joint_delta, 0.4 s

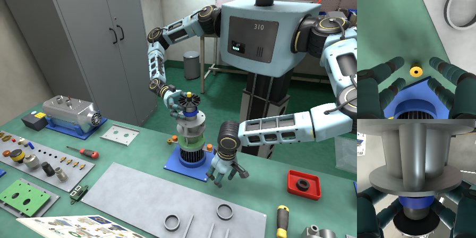R joints 56 60 -89 109 6 35 -38, 418 -25 263, 12 99 1, -99 12 0, 41, tips 18 -29 130, 19 28 130, -19 25 130, -19 -26 130. L joints 72 43 -102 99 -106 64 54, 438 153 56, -1 -8 -100, 99 -10 0, 35, tips 18 26 131, 19 -25 131, -19 -25 131, -19 25 131. Torso joints 784. Base. Camera 825 423 693, -49 -62 -61, -75 66 -8

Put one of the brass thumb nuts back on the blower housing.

R487492501487500506488485t500525492i500462482m500467485r501534484 L500500500501500500501501t500500500i500500500m500500500r500500500 B500500500
